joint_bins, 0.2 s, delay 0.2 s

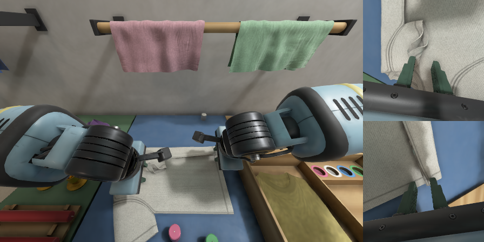R joints 148 34 -112 126 -108 73 6, 501 -125 36, 46 0 -89, 89 -1 46, 25. L joints 132 37 -92 135 74 -90 8, 435 118 35, 38 0 -93, -93 0 -38, 30. Torso joints 269. Base. Head 0 38. Camera 241 0 382, 79 0 -61, 0 -100 0

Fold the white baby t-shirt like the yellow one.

136 128 131 120 164 133 111 63 132 129 136 120 156 124 120 81 126 128 128 128 128 128
